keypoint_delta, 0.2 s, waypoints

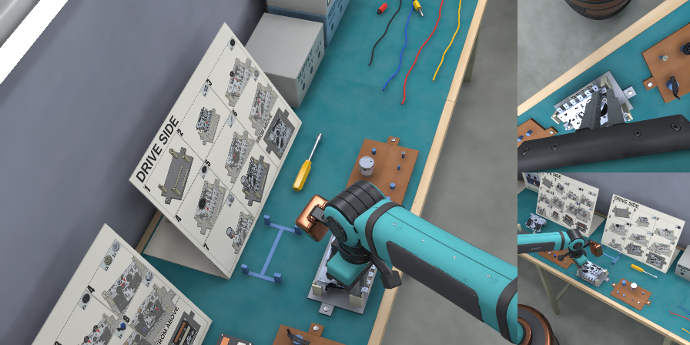R 55 1168 642, 0 100 0, -67 0 -75, 11. Camera 2014, -8 79 61, 99 10 0

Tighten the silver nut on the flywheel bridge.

R499500499501500491499500508
